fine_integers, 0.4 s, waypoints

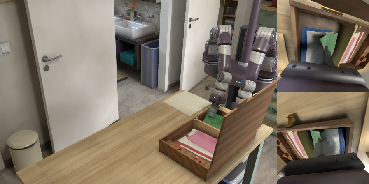R 471 101 79, 33 0 -94, -94 1 -33, 5. L 471 241 79, 34 0 -94, 94 -1 34, 5. Base. Camera 1712 780 953, -61 -64 -47, -72 69 0
47054,10145,7945,-20284,20427,-3439,516,47086,24145,7874,20425,20318,3555,534,0,0,0

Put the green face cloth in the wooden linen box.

45470,10126,6385,-20753,20916,-2602,259,45642,24119,6321,20938,20800,2793,404,-6,-19,-1
